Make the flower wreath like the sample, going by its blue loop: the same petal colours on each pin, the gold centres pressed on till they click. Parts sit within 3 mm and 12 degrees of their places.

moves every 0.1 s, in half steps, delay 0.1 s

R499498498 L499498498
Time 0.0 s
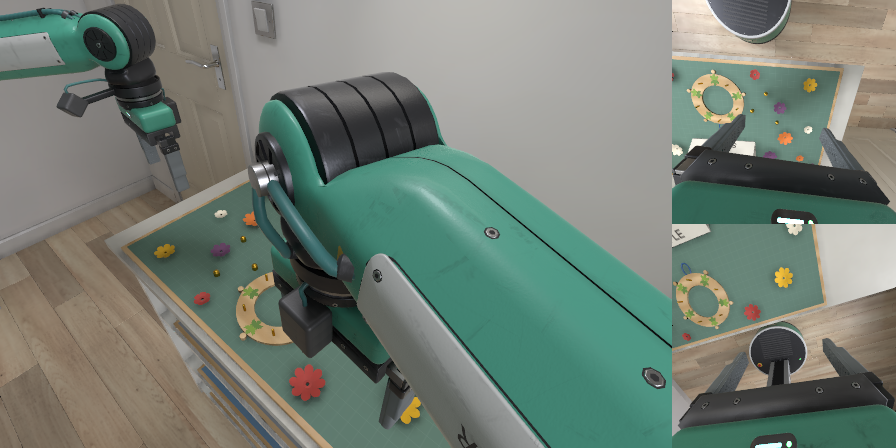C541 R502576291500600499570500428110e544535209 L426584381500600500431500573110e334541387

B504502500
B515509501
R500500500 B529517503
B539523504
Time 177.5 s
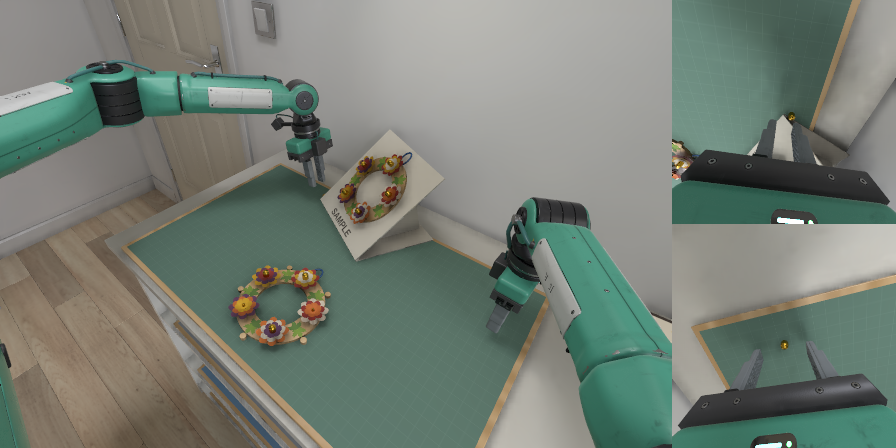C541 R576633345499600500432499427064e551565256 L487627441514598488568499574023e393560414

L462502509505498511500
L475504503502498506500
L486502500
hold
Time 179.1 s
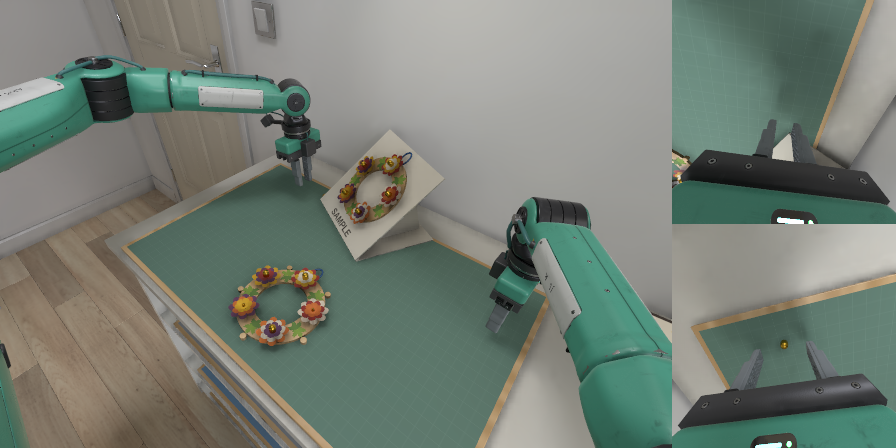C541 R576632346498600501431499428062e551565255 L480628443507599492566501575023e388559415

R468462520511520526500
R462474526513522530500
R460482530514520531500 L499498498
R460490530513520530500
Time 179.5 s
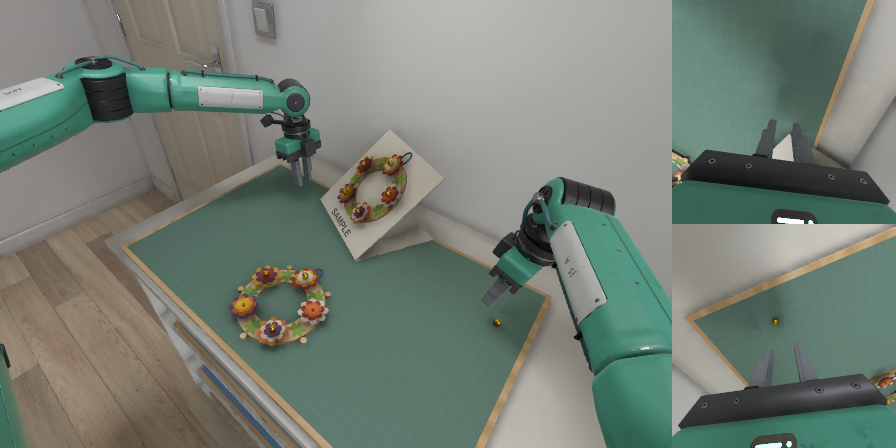C541 R570624350481598510423491437030e551565255 L480628443507599492566501575023e388559416

R459494528513520530500
R460496530515522529500
R462496529515522529500
R463494528513520530500
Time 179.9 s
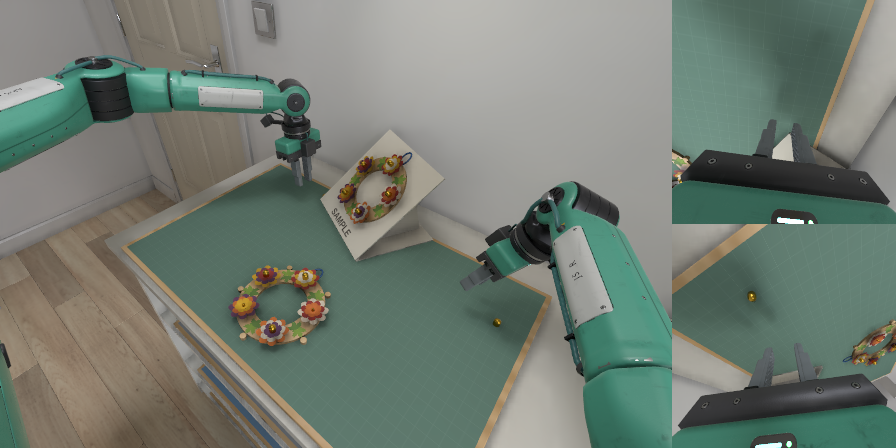C541 R562623357462590524417479448030e550570255 L480628442507599492566501575023e388559416

R463494528514520531500
R464494529516520530500
R463494528515520529500
R463492528513520530500
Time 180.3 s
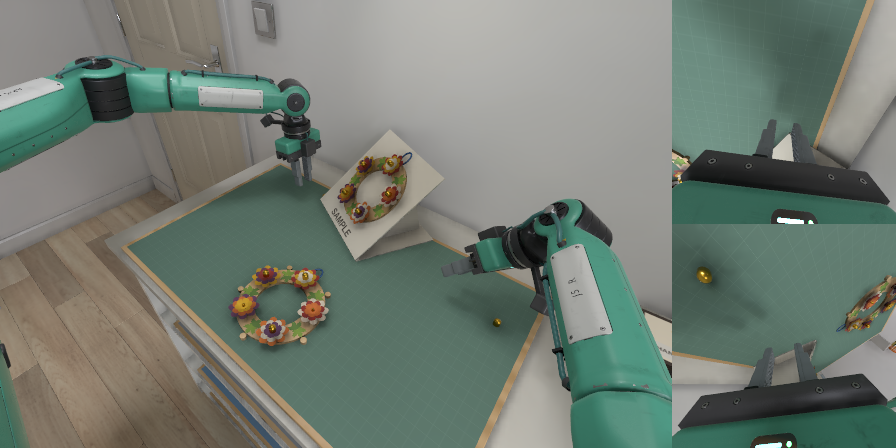C541 R553622364447574541417464458030e549579253 L480628443507599492566501575023e388559416

R464492529513522530500
R466492528513522530500
R466494528513520530500
R465494531516520530500
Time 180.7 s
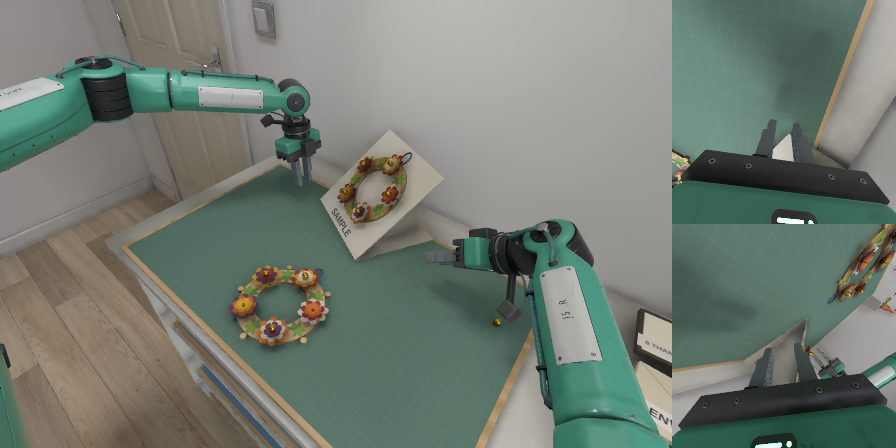C541 R547621370441560554420451466030e548585251 L480628443507599492566501575023e388559416

R464494532516522530500
R467494533513522530500
R468494534513520530500e480538506
R466496538515520529500
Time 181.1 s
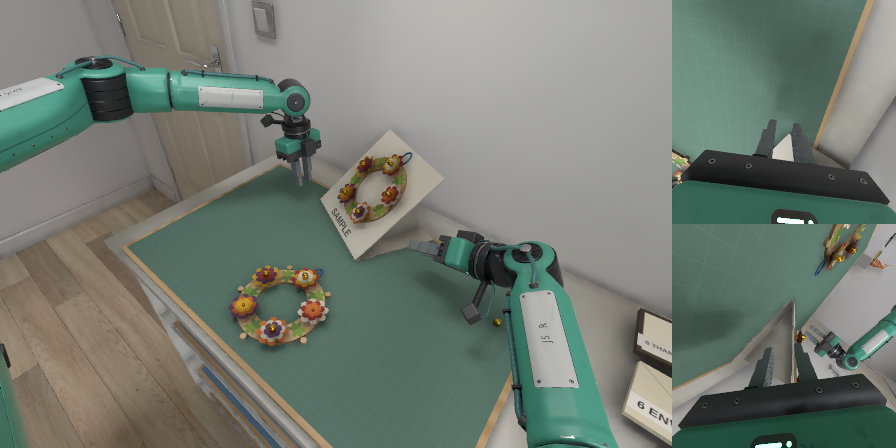C541 R539620378439538570429435473030e544596250 L480628442507599492566501575023e388558415

R468500539514520527500
R472502534510514518500
R479500526506506508500
R489498512502502503500
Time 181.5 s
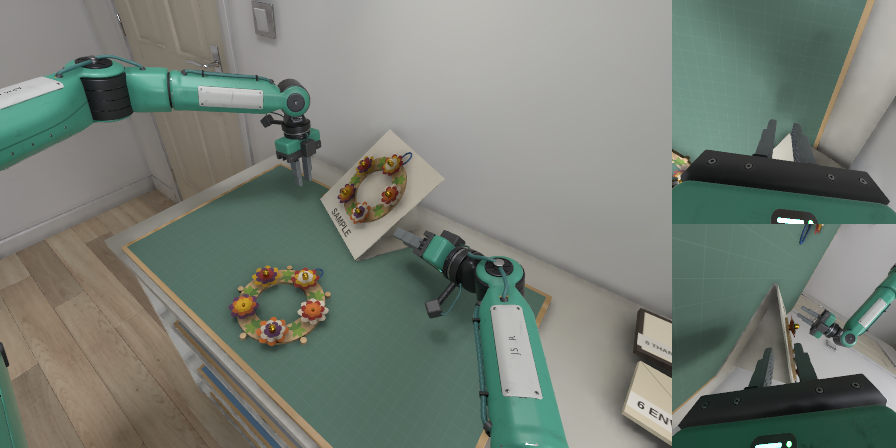C541 R533620385443522579437426476030e540602252 L480628443507599492566501575023e388558415

hold
hold
hold
R499498498
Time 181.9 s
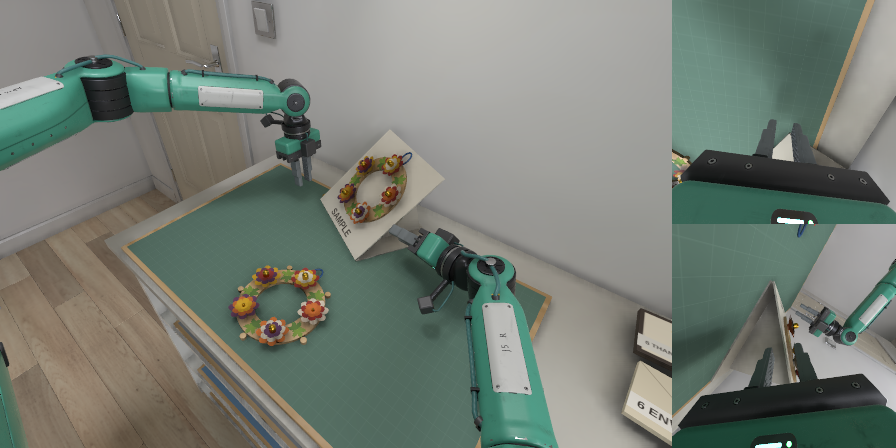C541 R533620387443521580438425476030e540603252 L480628442507599492566501575023e388558415

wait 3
R491502508500500500490
R483504521
R478506527
R478504527
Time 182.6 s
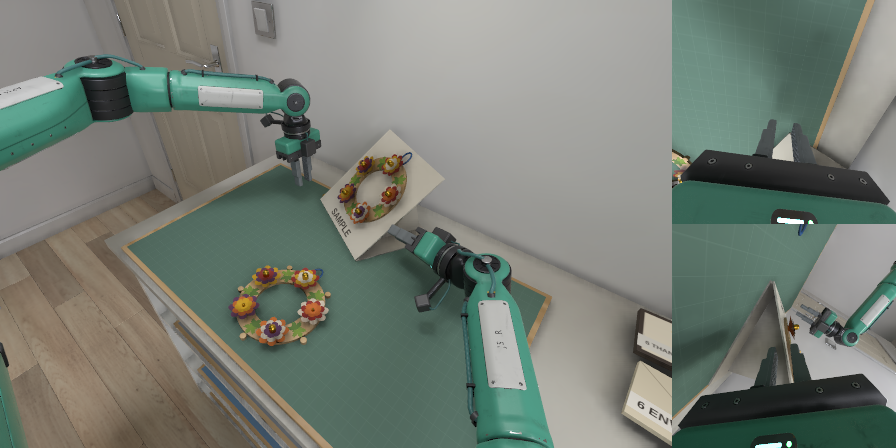C541 R531621390443521579438425476020e538603256 L480628442507599492566501575023e388558415

R479504526
R481504522
R487504516
R488500511
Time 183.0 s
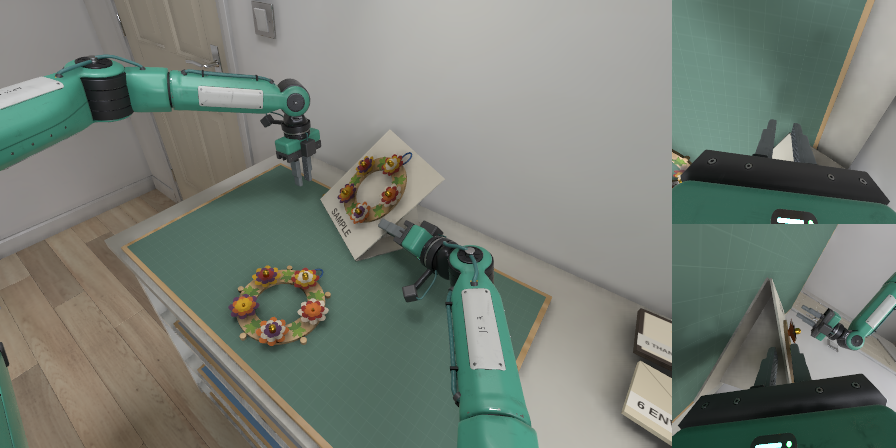C541 R527622395443521579438425476020e536604260 L480628443507599492566501575023e388558415

R493498505
hold
hold
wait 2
R499498498500500500480
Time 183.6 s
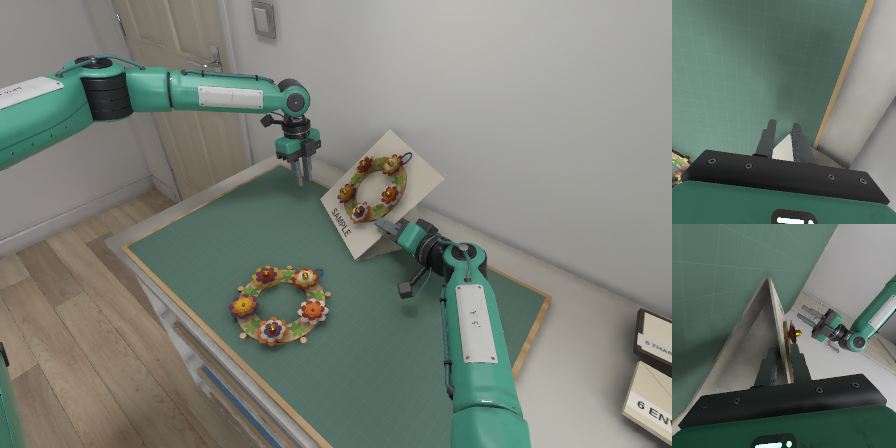C541 R525623397443521579438425476020e536604262 L480628443507599492566501575023e388558415

hold
hold
hold
hold
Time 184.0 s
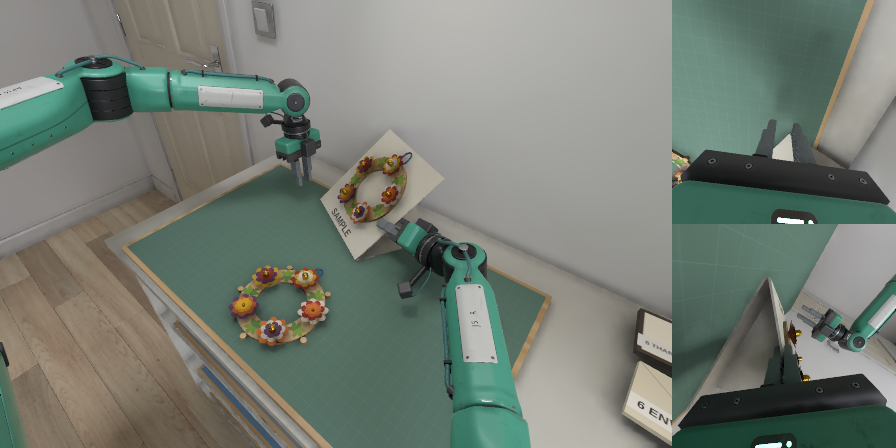C541 R525623397443521579438425476003e536604262 L480628443507599492566501575023e388558415

hold
R499496496
R499494496
R501492494499496498500
R502490492502494499500
R501492487502490499500
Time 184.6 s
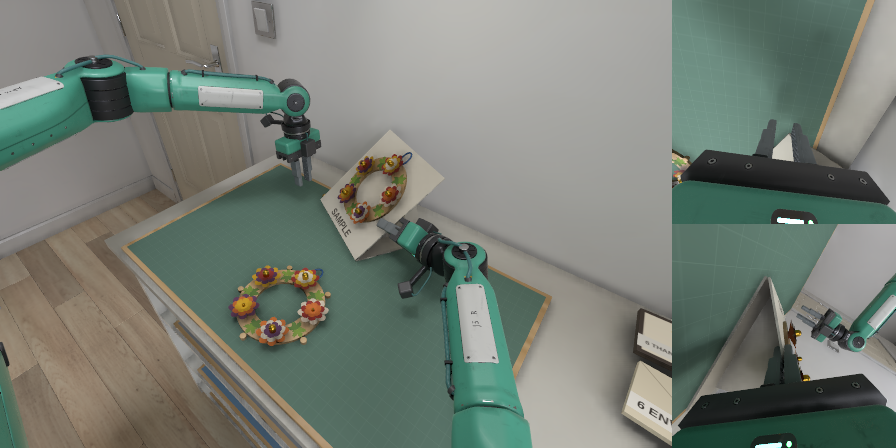C541 R526622396442522578438425475003e536603262 L480628443507599492566501575023e388558415

R503494483501488502500
R503496483501486502500
R503496483502484499500
R504494481502482499500
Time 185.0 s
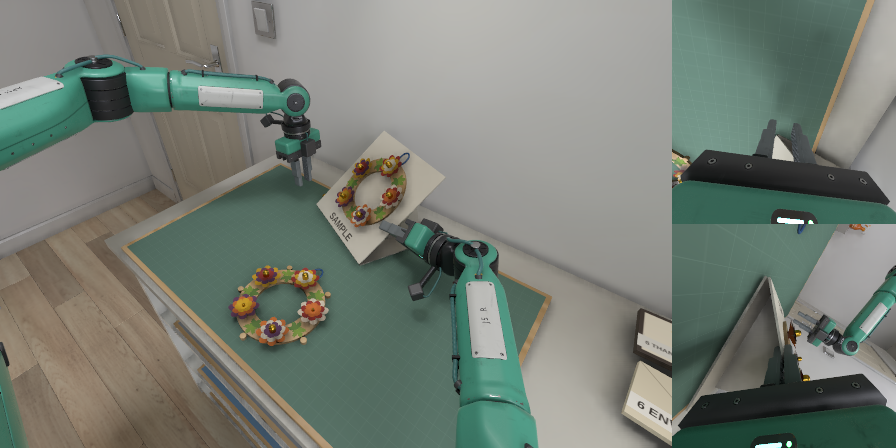C541 R526622393435522573441425470003e536602264 L480628443507599492566501575023e388558415

R504494481503482501500
R504498478503480501500
R504498481501480502500
R504496481500480500500
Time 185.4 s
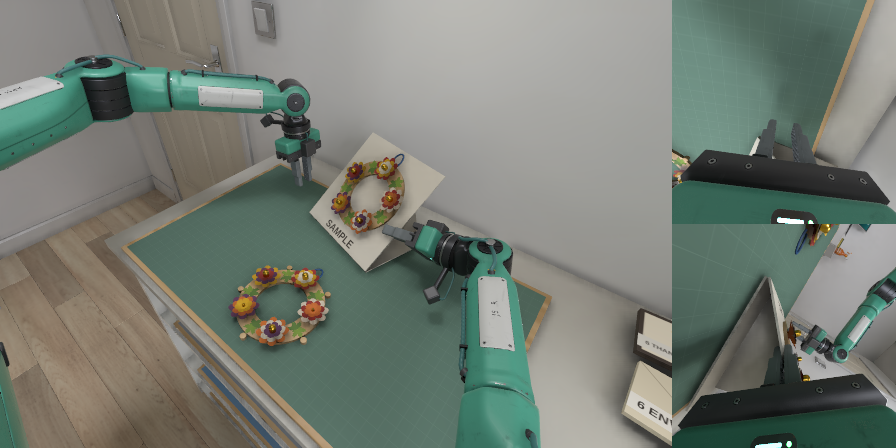C541 R528622389425522562446426461003e535599268 L480628443507599492566501575023e388558415

R502496482500482500500
R503496483502482499500
R501496484503482501500
R503498486501484502500
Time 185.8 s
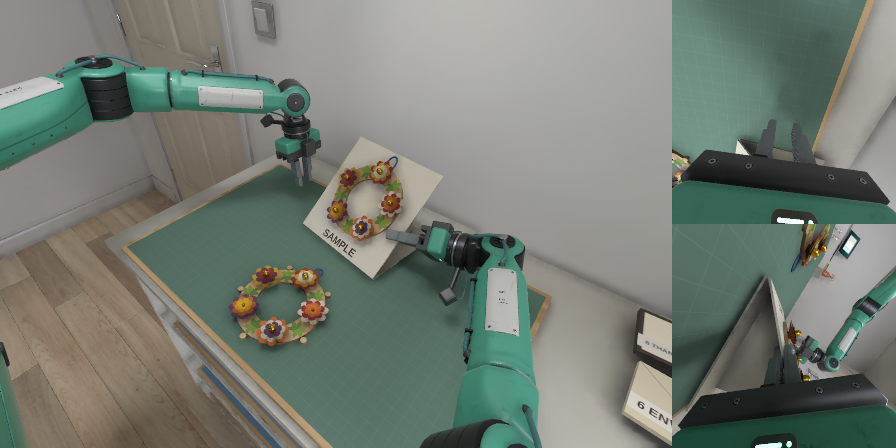C541 R528622386417522551452426453003e534596275 L480628443507599492566501575023e388558416

R501500487501488502500
R500498490500490500500
R499500491500492500500
R498500494
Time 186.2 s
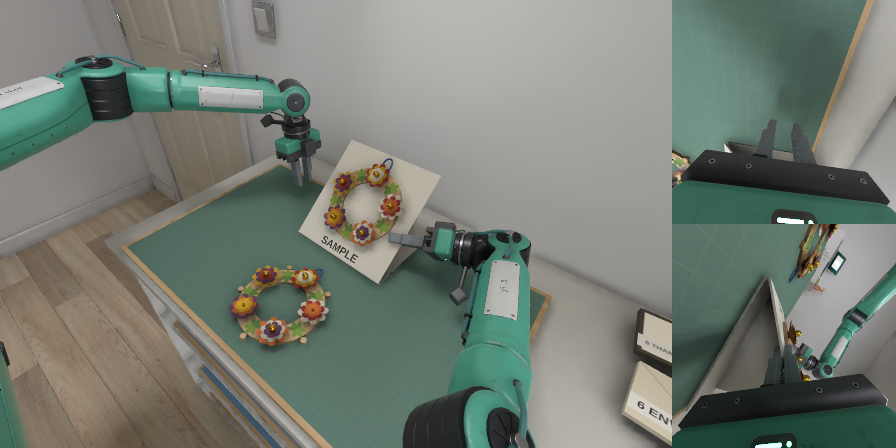C541 R529622384413522544456426450003e532594279 L480628443507599492566501575023e388558416

R498502494
hold
hold
hold
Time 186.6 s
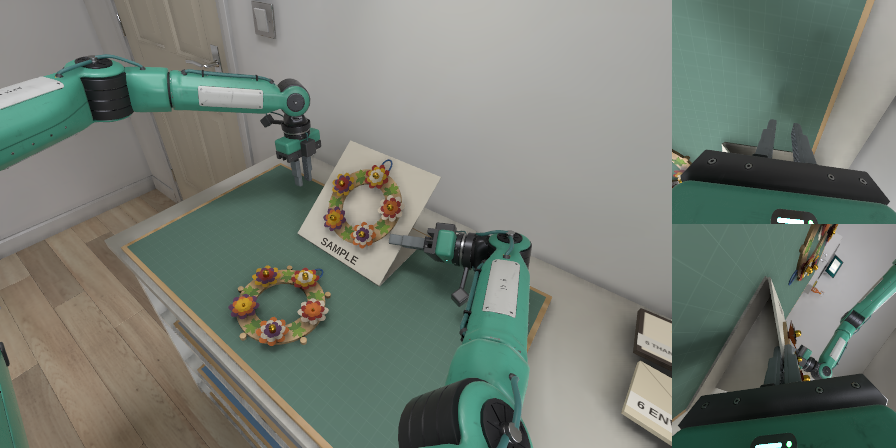C541 R529623384412521543457426449003e532594280 L480628443507599492566501575023e388558416

hold
hold
R498500497499498498523
hold
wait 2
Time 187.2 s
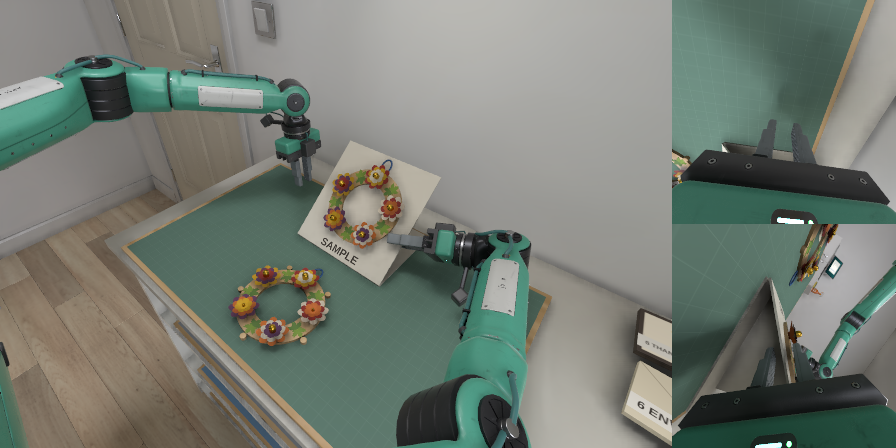C541 R529623384412521542457426449026e531593281 L480628443507599492566501575023e388558416

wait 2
R506494491
R521490485
R541486475501500497500
R552484467498498494500
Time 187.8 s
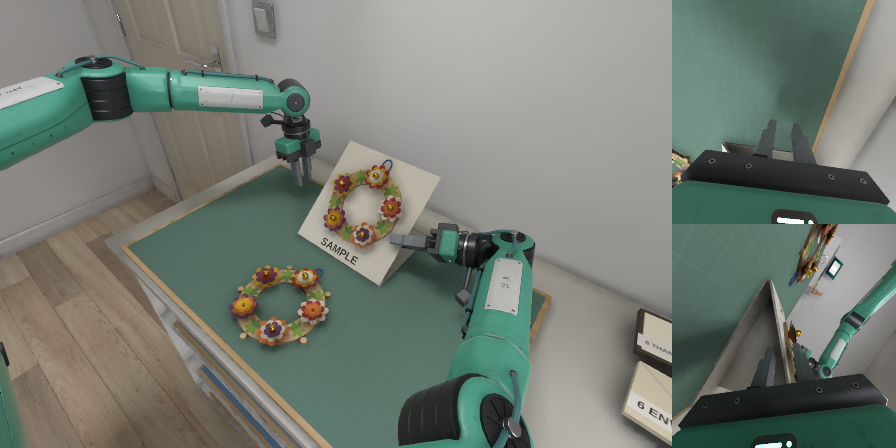C541 R531622383412522542457426449026e532592281 L480628443507599492566501575023e388558415

R554488458498494487500
R541494457497490475500
R530498455495488467500
R526500453492488464500
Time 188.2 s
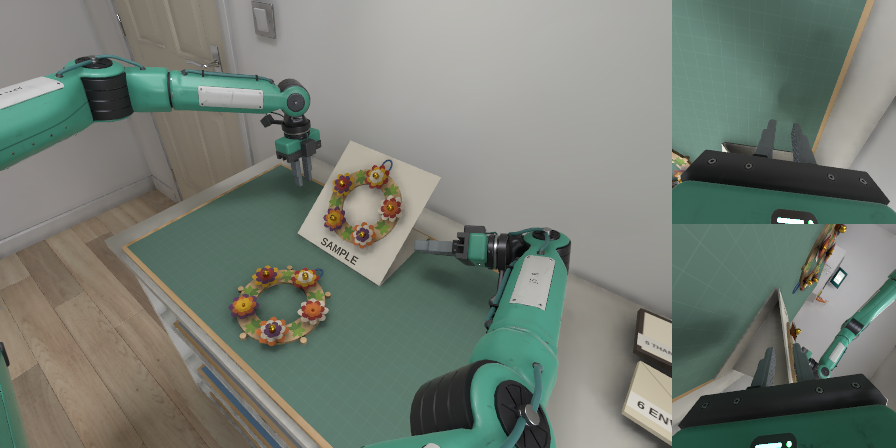C541 R543621375414534537450431448026e536585278 L480628443507599492566501575023e388558416

R526500456495488465500
R525500459495488465500
R524502461493488466500
R526502463493488466500
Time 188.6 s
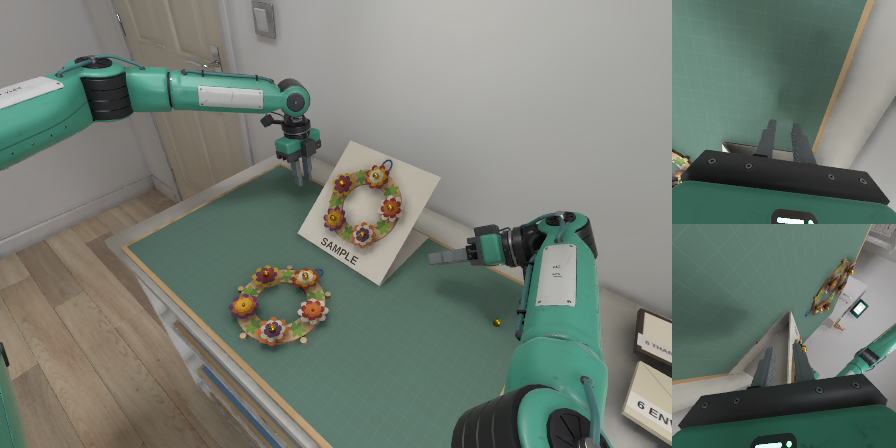C541 R548621367422555529439442446026e541581272 L480628442507599492566501575023e388558416

R528502464495486465500
R530502465495486465500
R531502467493488466500
R533502467492488464500
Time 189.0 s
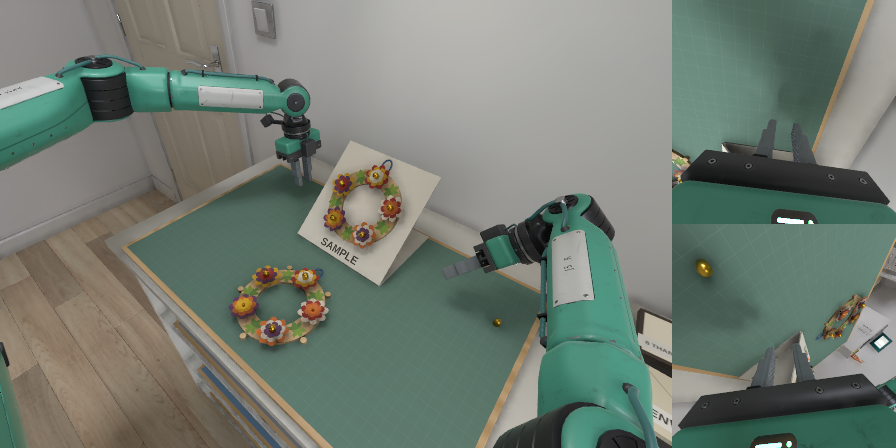C541 R555622359438576518431458441026e546574265 L480628442507599492566501575023e388558415

R535502469494488463500
R536502471495488465500
R537504472493488466500
R540504473493488466500
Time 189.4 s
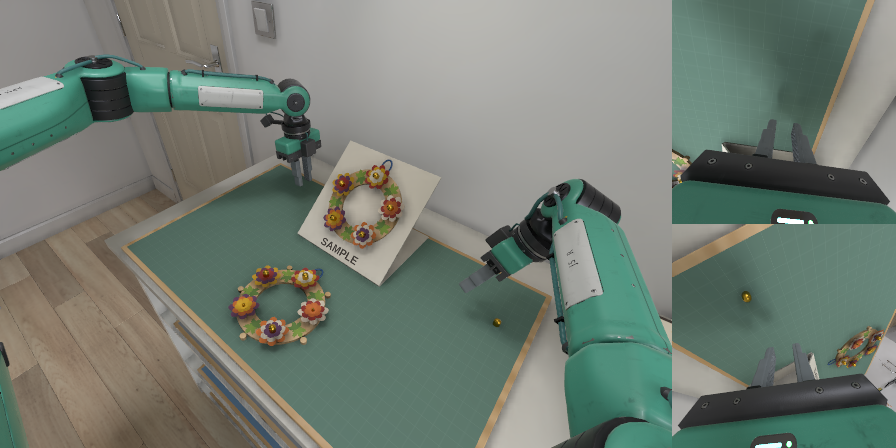C541 R563623353459591510427474437026e549569261 L480628442507599492566501575023e388558415

R540506473495486465500
R540510470495486465500
R538518474493488466500
R531530479493488466500e502490496
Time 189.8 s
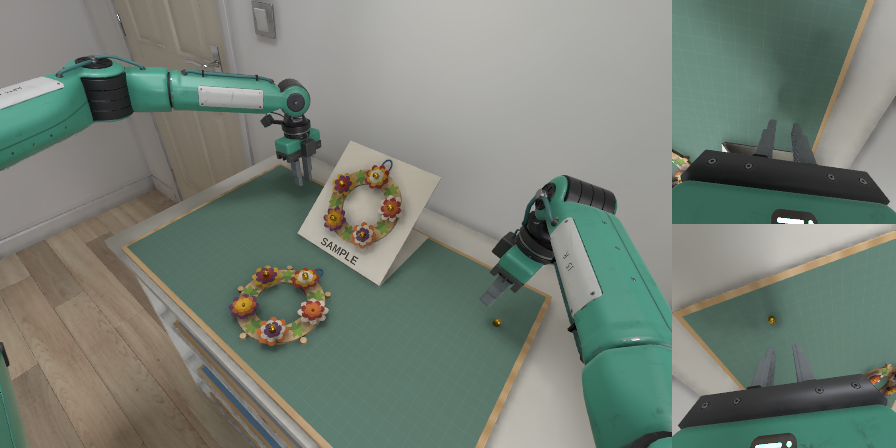C541 R572626348483599503429490430026e550565257 L480628442507599492566501575023e388558415

R521536485495490472500
R512532492
R502522496
hold
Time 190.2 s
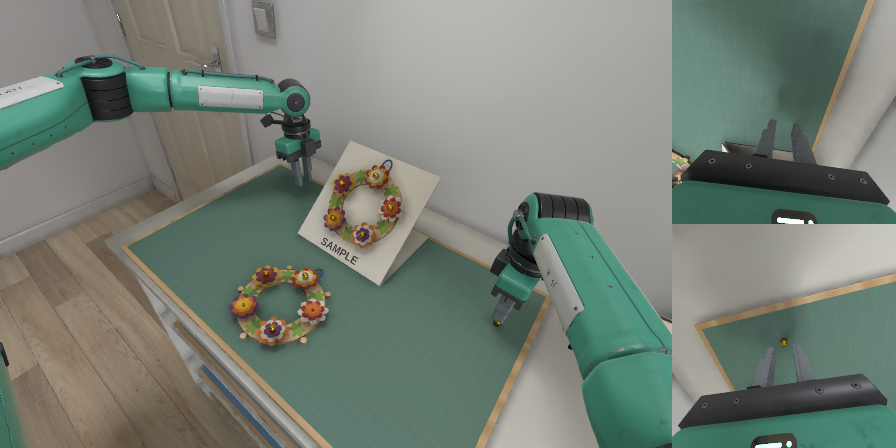C541 R576633345499600500432499427026e551565256 L480628442507599492566501575023e388558415

hold
R497498499
hold
hold
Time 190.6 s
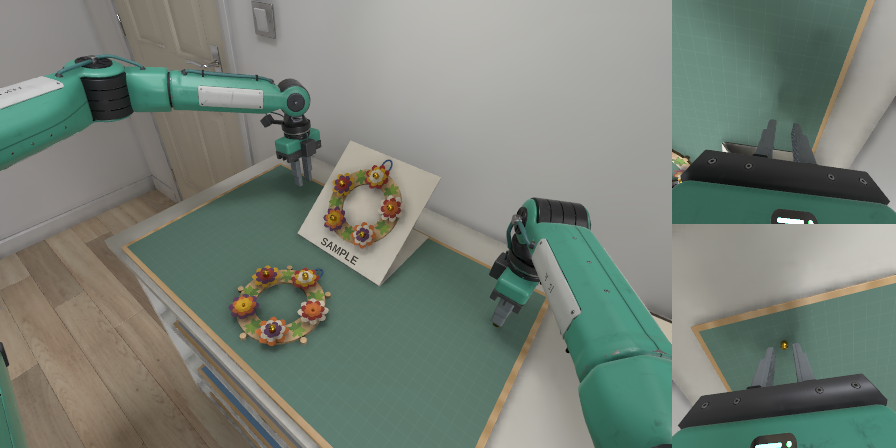C541 R576634346499600500432499427026e551565256 L480628443507599492566501575023e388558415

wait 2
R498510497
R498524497
R498526497
R499518498
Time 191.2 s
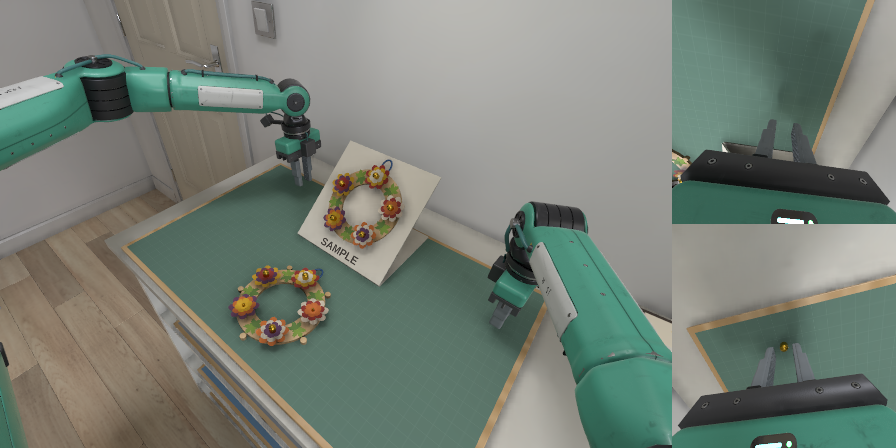C541 R576637345499600500432499427026e550567256 L480628442507599492566501575023e388558415

hold
hold
R499498498
hold
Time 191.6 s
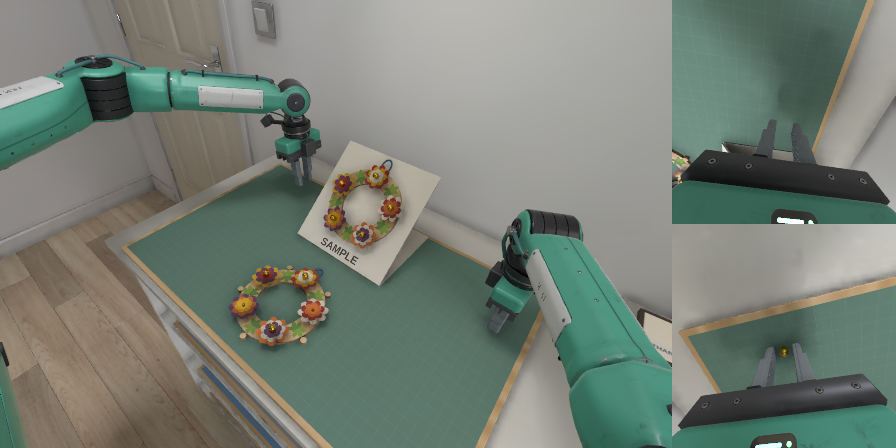C541 R576639345499600500432499427026e550568256 L480628442507599492566501575023e388558415

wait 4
R497498499
hold
hold
hold
R498498497502500499474
hold
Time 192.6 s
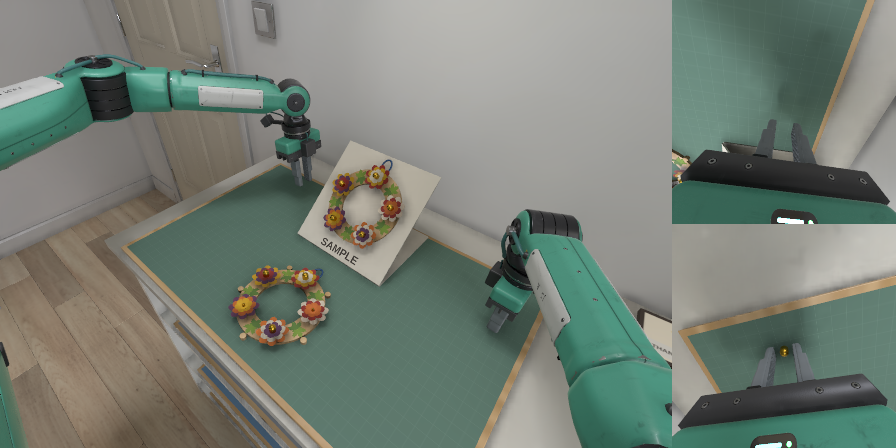C541 R576639346499600500432499427026e550568256 L480628442507599492566501575023e388558415

hold
hold
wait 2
R496474498
R489452498
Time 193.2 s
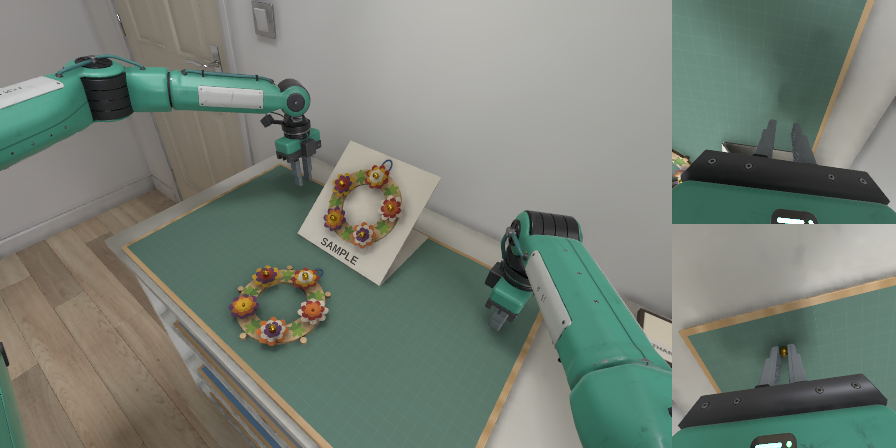C541 R576639345499600501432500427012e550567255 L480628443507599492566501575023e388558415

R461442500
R429450503
R406468504
R395488502498500501500
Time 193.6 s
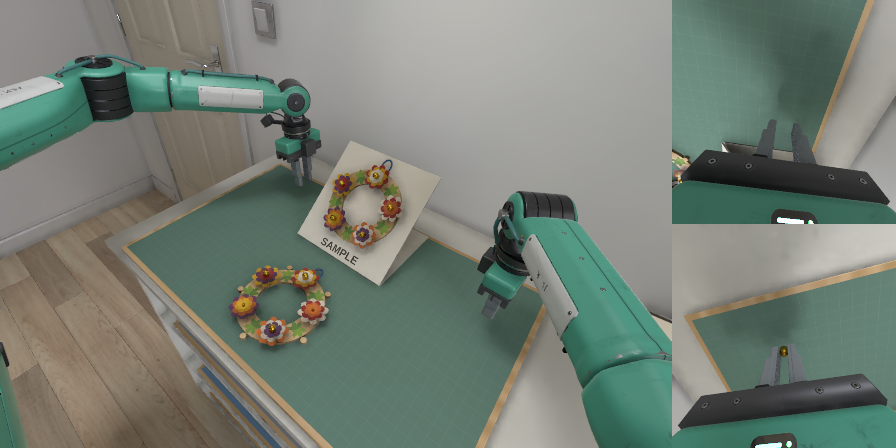C541 R566628346500600501432500427012e552563252 L480628442507599492566501575023e388558415

R390500502
R390500502
R390498502
R392498501
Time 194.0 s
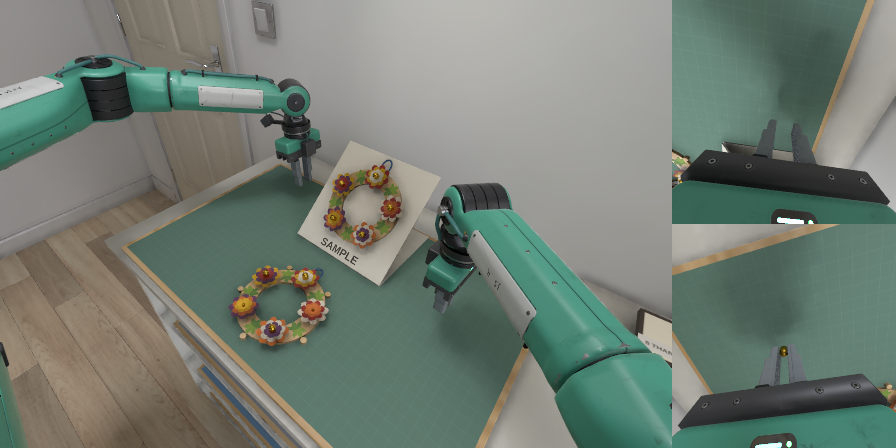C541 R546628347500600500432500427012e552563253 L480628443507599492566501575023e388558415

R392500501
R390500502e489502537
R390498502e489500537
R391498504
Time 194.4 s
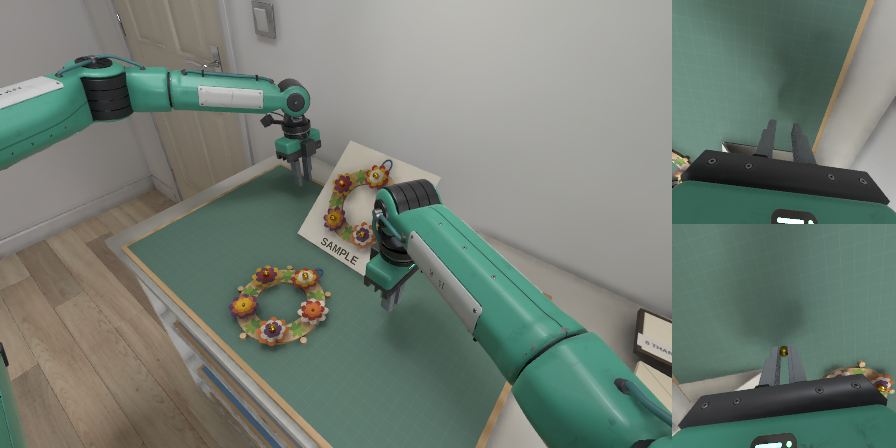C541 R523628347500600500432500427012e550564258 L480628442507599492566501575023e388558415

R395500502
R402500502
R416502502
R432504500
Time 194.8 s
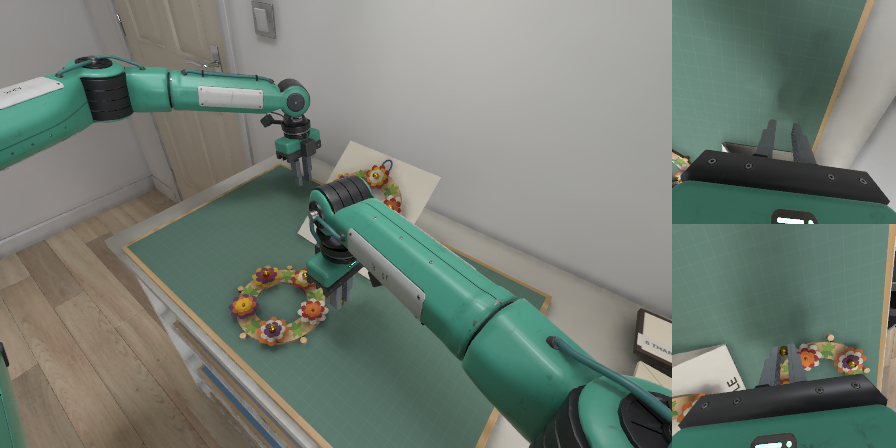C541 R500628348500600500432500427012e547565267 L480628443507599492566501575023e388558415

R456510499
R477514499
R492510498
R498504497
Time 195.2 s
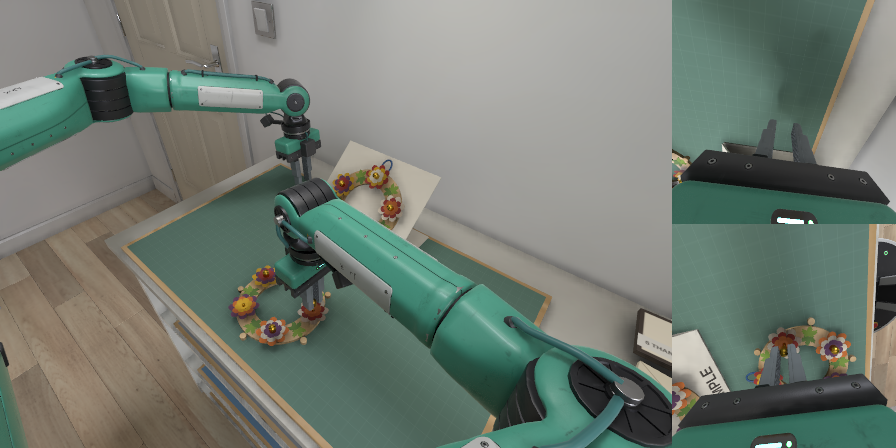C541 R490630349500600500432500427012e544567273 L480628443507599492566501575023e388558415

hold
hold
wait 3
R503498498
hold
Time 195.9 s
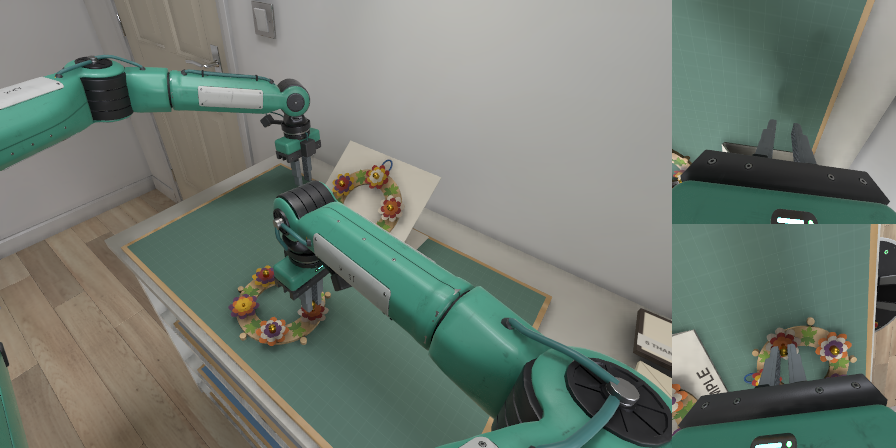C541 R490631348500600500432500427012e544567272 L480628443507599492566501575023e388558415

hold
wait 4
R499502498
R497508499
R497512499
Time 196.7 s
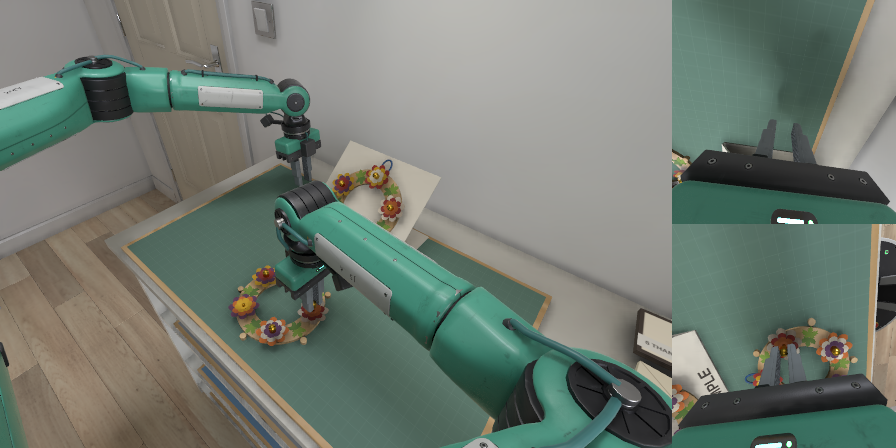C541 R490631349500600500432500427012e544568273 L480628443507599492566501575023e388558415

R499514498
R499514498
R499516498
R499510498
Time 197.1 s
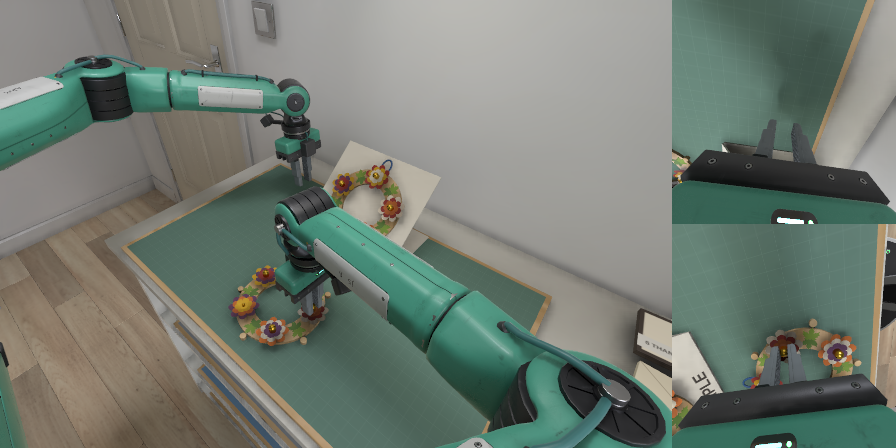C541 R490634349500600500432499427012e544569273 L480628443507599492566501575023e388558415

hold
R501504497
R501500497
hold
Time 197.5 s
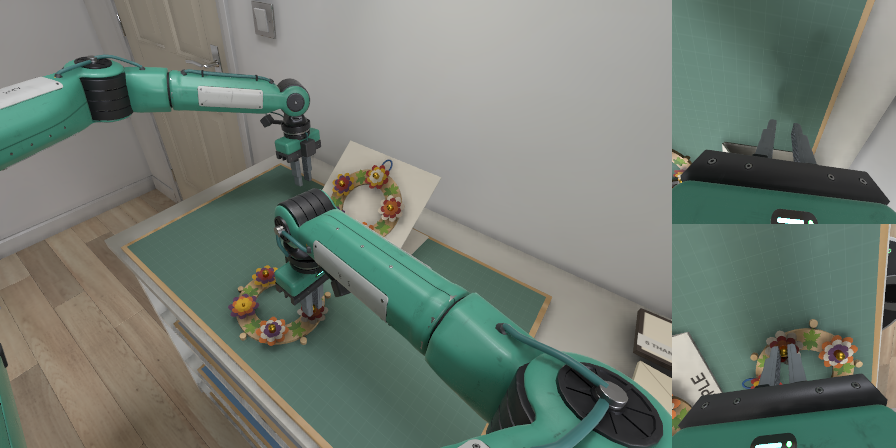C541 R490634349500600500432500427012e544569273 L480628442507599492566501575023e389558415

hold
hold
hold
hold
R499500498500500500540
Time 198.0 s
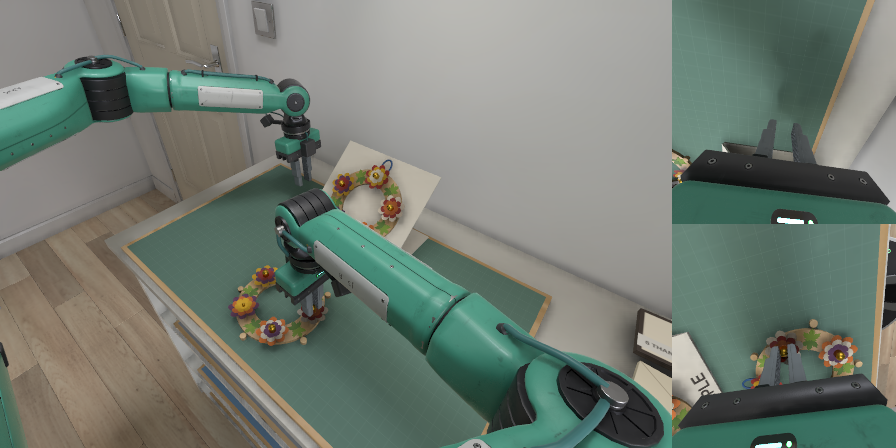C541 R490634349500600500432500427012e544569273 L480628443507599492566501575023e388558415

R499500498500500500540
R501498497500500500532
R501498497
hold
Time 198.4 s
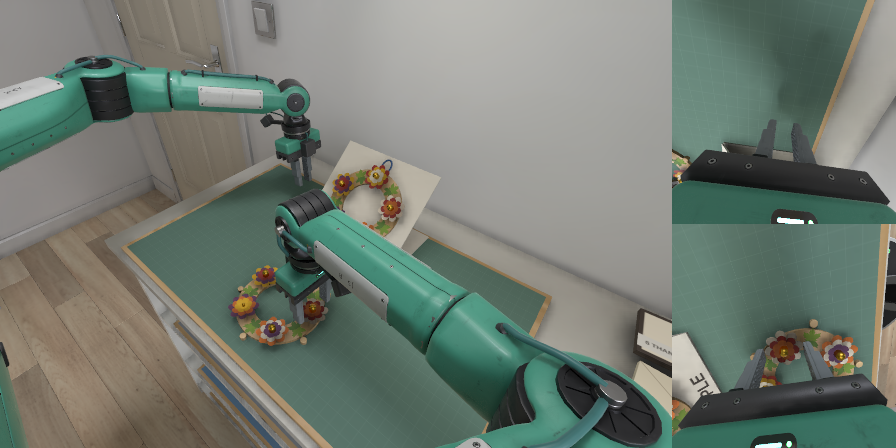C541 R490635349499600500432499427055e544569273 L480628443507599492566501575023e388558415

hold
R499486498
R499466498
R506444491
R519430478
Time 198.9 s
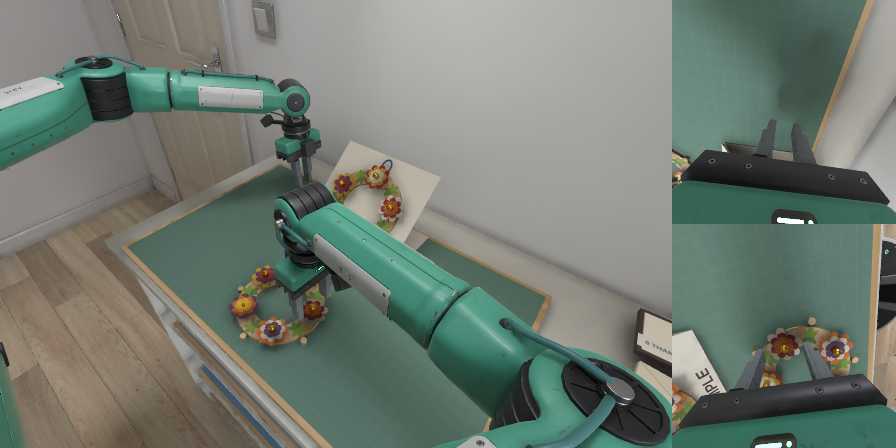C541 R490628348499600500432499427055e544566272 L480628443507599492566501575023e388558415

R537434458
R556452440
R567470428
R569478424e529480405
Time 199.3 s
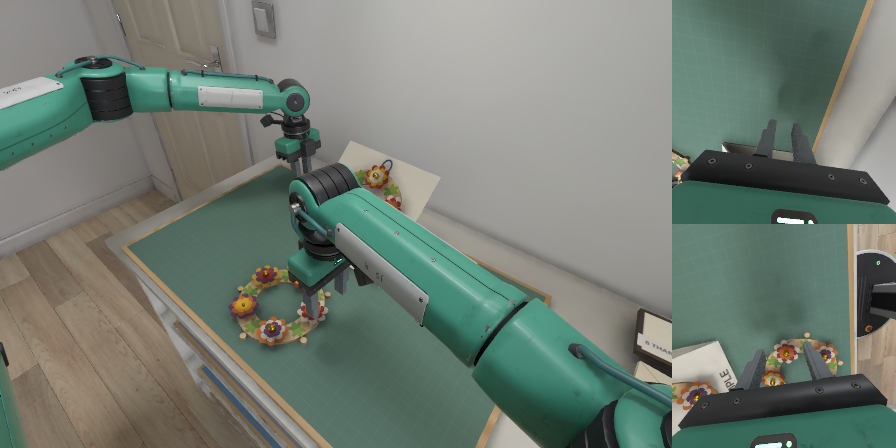C541 R501618337500600500432500427055e550560258 L480628443507599492566501575023e388558415

R567482425
R568484427
R568484427
R569484424
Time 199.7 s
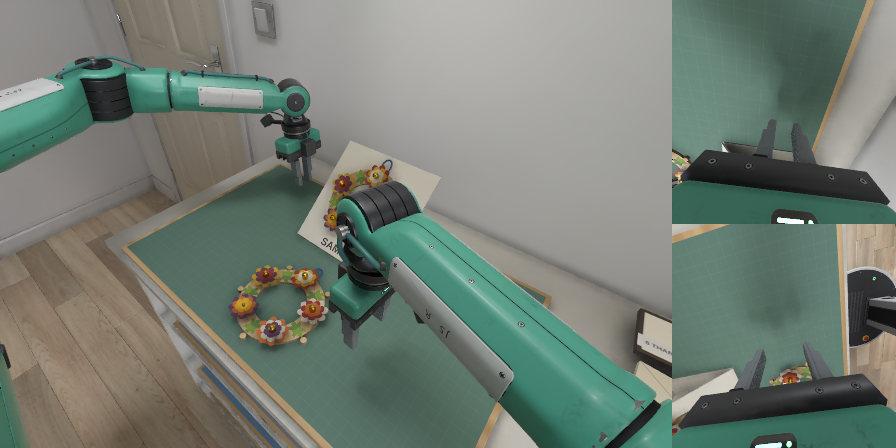C541 R514615324499600500432500427055e554558242 L480628443507599492566501575023e388559415

R567484425
R564484430
R558486439
R547488448e493492440
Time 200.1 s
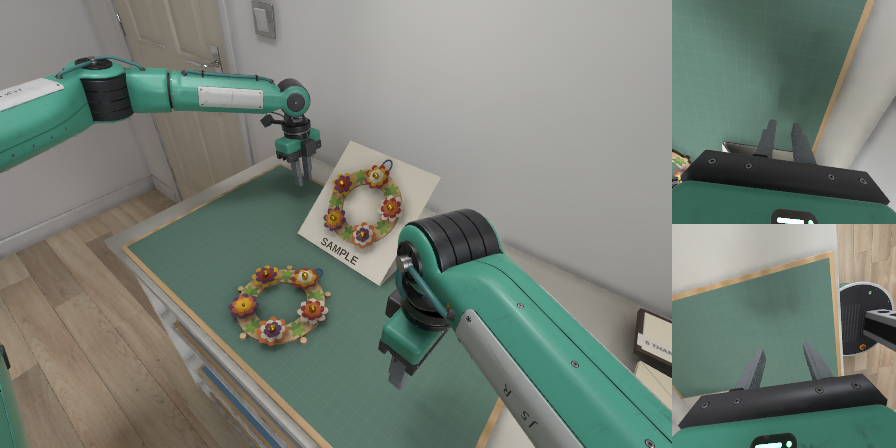C541 R528612308499600500432500427055e554557221 L480628442507599492566501575023e388559415

R536490461e494490456
R522492473
R513496484
hold
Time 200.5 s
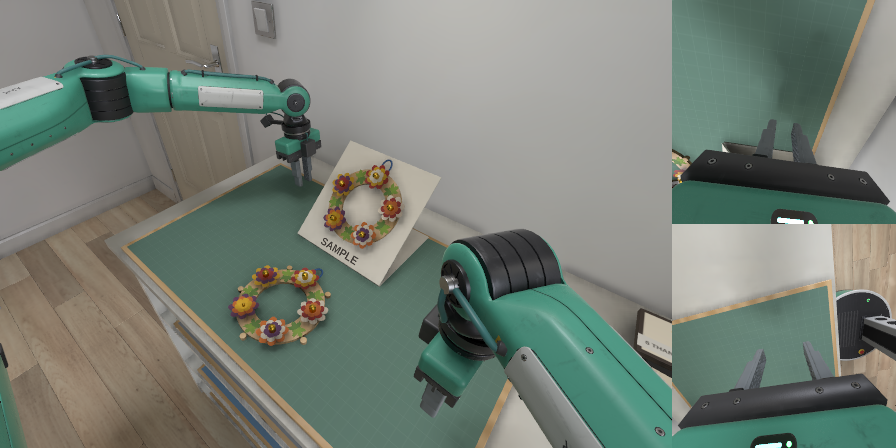C541 R535610301499600500432500427055e553555209 L480628442507599492566501575023e389558415

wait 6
R497498499
hold
R497498499
hold
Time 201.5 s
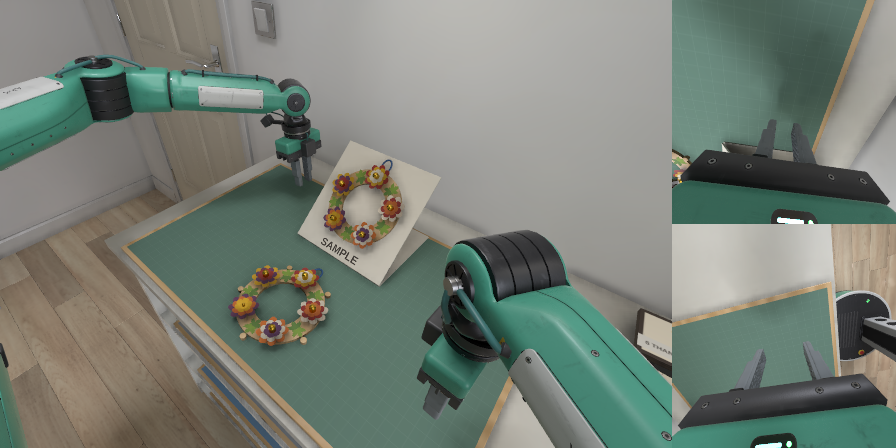C541 R536610301499600500432499427055e553555209 L480628442507599492566501575023e389558415

hold
L522504497500500500503
L544512494
L558520492
L554524494
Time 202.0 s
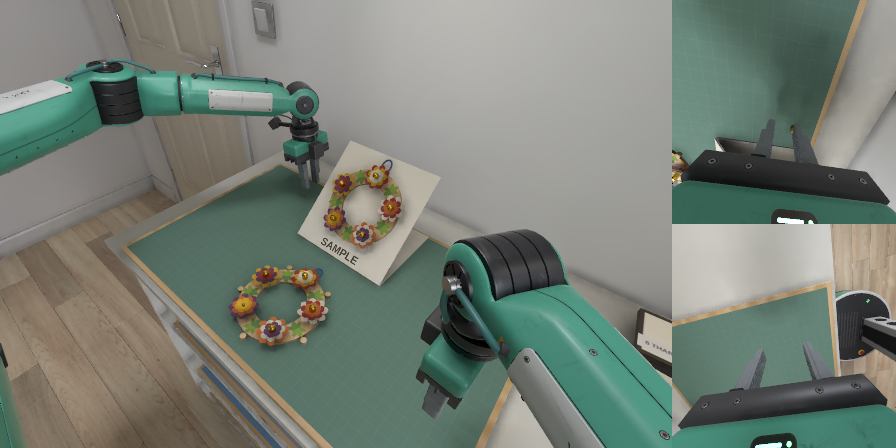C541 R536610301500600500432499427055e553555209 L486630442507599492566501575026e394560414

L535526495
L513524498e530510487
L500514500e515506494
hold
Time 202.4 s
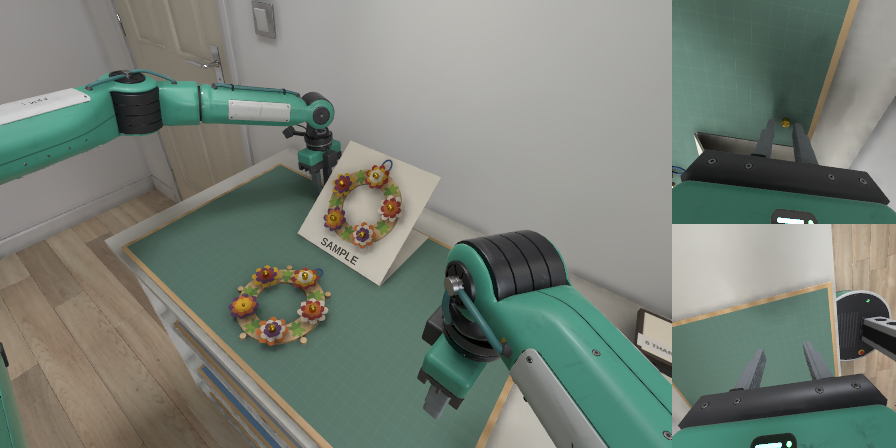C541 R536610301499600500432499427055e553555209 L493635441507599492566501575026e403563411

hold
hold
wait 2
L499498498
L500502500
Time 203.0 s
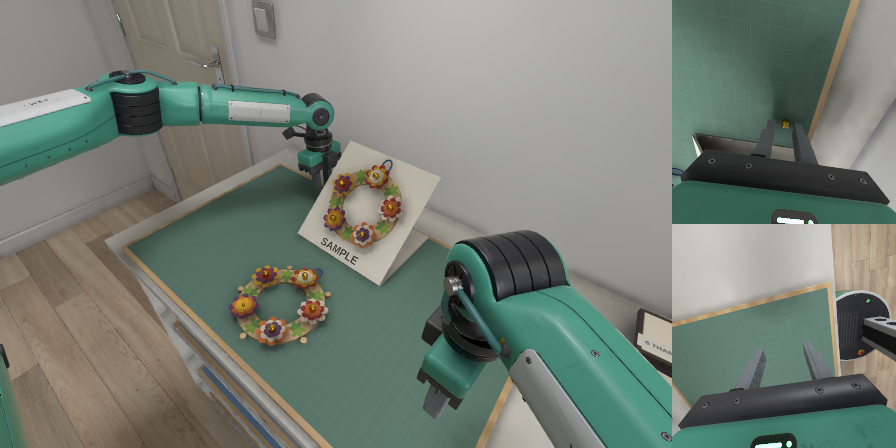C541 R536610301499600500432499427055e553555209 L493636441507599492566501575026e404563411

L502510499499500498500
L502514499498500497500
L502514499
L499508498
